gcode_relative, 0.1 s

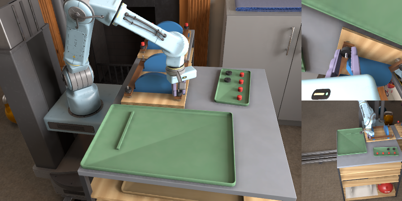R 507 -96 59, 0 0 -100, -83 -56 0, 25. Base. Camera 638 -971 654, -21 79 -58, 98 21 -6

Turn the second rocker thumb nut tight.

G91 G1 X-0.5 Y2.7 Z0.0 A0.0 B0.0 C-11.4 S0.0
